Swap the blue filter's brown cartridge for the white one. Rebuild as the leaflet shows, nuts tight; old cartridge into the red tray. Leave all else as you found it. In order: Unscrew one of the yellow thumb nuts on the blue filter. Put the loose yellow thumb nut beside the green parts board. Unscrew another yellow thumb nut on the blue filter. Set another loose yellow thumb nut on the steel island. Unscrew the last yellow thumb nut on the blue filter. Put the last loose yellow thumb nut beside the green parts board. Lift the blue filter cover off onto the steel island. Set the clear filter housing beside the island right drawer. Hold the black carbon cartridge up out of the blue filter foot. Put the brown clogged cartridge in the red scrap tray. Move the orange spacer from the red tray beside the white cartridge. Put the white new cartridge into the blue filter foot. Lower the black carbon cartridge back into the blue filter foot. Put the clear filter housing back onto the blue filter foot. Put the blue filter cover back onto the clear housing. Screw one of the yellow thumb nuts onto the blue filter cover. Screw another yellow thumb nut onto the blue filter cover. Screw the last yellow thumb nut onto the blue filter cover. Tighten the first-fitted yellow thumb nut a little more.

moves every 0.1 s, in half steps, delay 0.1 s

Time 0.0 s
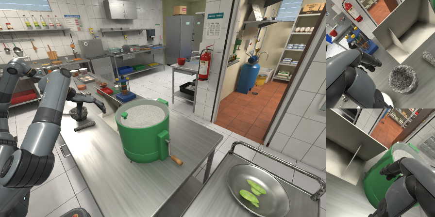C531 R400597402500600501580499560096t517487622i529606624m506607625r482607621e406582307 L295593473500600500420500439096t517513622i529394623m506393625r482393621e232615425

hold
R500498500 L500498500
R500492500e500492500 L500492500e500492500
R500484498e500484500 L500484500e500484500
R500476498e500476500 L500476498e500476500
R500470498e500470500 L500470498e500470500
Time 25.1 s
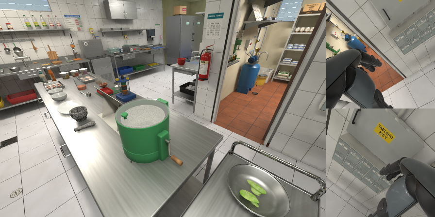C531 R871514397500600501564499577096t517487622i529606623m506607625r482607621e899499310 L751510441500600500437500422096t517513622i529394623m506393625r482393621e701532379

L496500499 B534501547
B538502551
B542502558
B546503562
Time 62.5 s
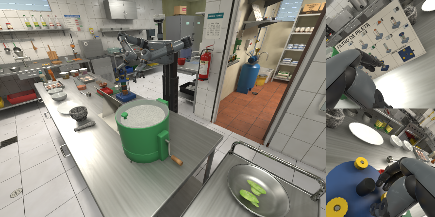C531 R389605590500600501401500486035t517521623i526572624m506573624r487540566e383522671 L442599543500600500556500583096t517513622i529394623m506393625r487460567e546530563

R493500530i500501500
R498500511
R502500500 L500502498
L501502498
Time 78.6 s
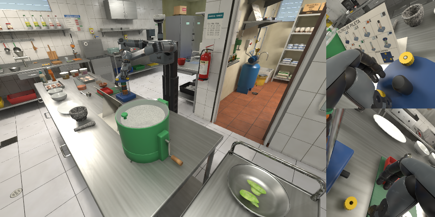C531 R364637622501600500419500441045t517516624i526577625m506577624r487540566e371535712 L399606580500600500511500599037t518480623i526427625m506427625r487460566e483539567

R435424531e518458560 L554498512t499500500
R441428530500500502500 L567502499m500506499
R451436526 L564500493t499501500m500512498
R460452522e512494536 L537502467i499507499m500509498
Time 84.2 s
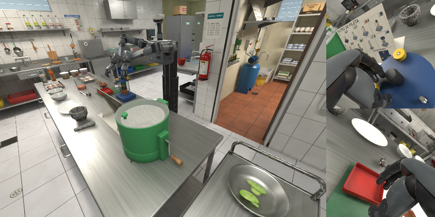C531 R344617631501600500419501441045t517516624i526577625m506577624r487540566e376528727 L401605583499600500511500599038t518478624i526427625m506421626r487460566e485539566

L566500501m500510498
L551502482m500511497
L521502450i499510499m500504499
L487500445i499507499m500499500
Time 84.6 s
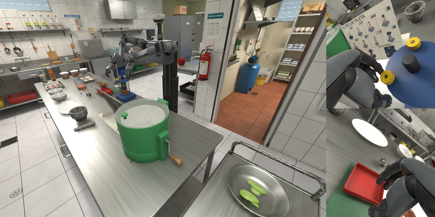C531 R344616631500600500419500441045t517516624i526577625m506577624r487540566e376528727 L411605581499600500511500599038t517479624i526423625m506428624r487460566e493538562

L462502478i500501500
L447500502
L439498502e454500521
L452500515t507493500
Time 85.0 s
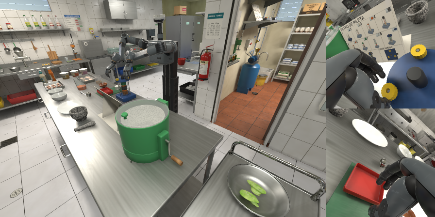C531 R345616631500600500419500441045t517516624i526577625m506577624r487540566e376528727 L406605575500600500511500599042t511486624i526428625m506427624r487460566e491539563

L478500548t506489500
L513500555t502495500
L541498527t500499500
L559500505t499501500m500503500
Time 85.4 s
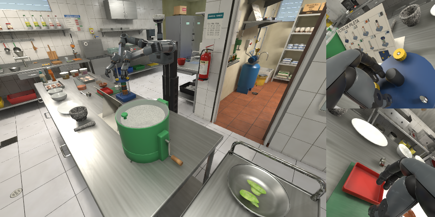C531 R344617631501600500419501441045t517516624i526577625m506577624r487540566e376528727 L400605583500600500511500599036t518478624i526427625m506424625r487460566e484540566

L566502501m500510499
L551502482m500511498e543492482
L521502450i499510499m500504499e540490485
L488498447m500499500
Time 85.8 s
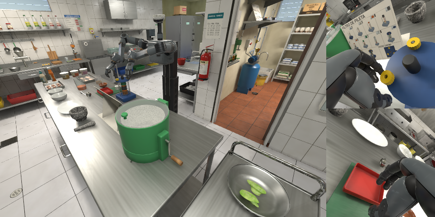C531 R344616630500600500419500441045t517516624i526577625m506577624r487540566e376528727 L411605581499600500511500599037t517479624i526423625m506428624r487460566e493539562

L460500478i500501500
L447502502i500499500
L439500502
L450500514t507493500
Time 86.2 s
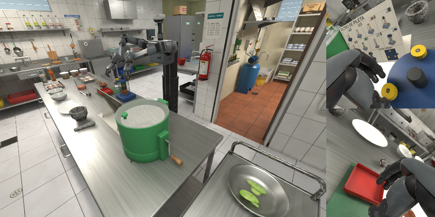C531 R345616631500600500419500441045t517516624i526577625m506577624r487540566e376528727 L406605575500600500511499599042t511486624i526428625m506427624r487460566e491539563

L478500548t506490499
L513500557t502495499e489494507
L542498529t499499500
L559498505t499501500
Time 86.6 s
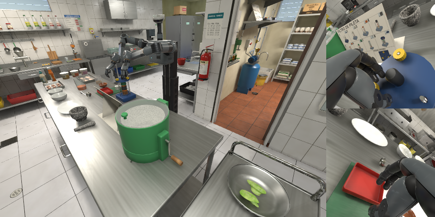C531 R344617631501600500419501441045t517516624i526577625m506577624r487540566e376528727 L400605583500600500511500599036t518478623i526427625m506424625r487460566e484540566

L567502499m500510498
L551502482m500511498
L519500450i499509499m500504499
L485500446m500499500
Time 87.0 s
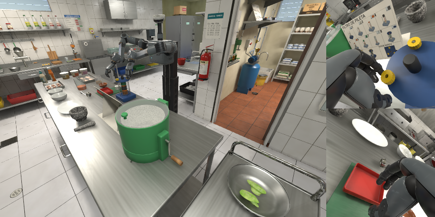C531 R345616630500600500419500441045t517516624i526577625m506577624r487540566e376528727 L411605581499600500511500599037t517479623i526424625m506428624r487460566e493539562

L460502478i500501500e478498509
L447502502
L443498501
L456498504t504492500
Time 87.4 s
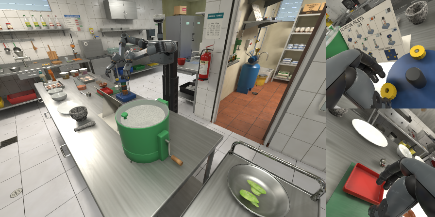C531 R345616631500600500419500441045t517516624i526577625m506577624r487540566e376528727 L405605575500600500511500599043t514486623i526427625m506427624r487460566e490539563

L485502524t502492500
L517500529t500497500
L538498514t499500500
L537498500
